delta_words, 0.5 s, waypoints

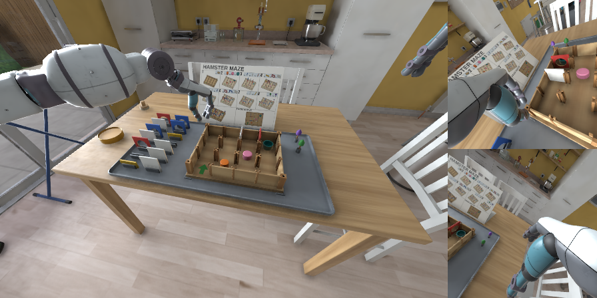R 449 109 345, 0 100 0, 21 0 98, 119, tips 21 -14 152, 30 130 154, 6 130 155. L -90 342 594, 5 100 2, -79 5 -61, 14, tips 22 -41 153, 30 -75 154, 6 -75 154. Base. Head 12 42. Camera 476, 0 67 74, 100 0 0

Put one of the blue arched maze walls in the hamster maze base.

R right 0 L left 115 down 9 away 40 tipnear 1 ccw 34 tipleft 1 open 1t500499500i500500500m500500500 B500500500
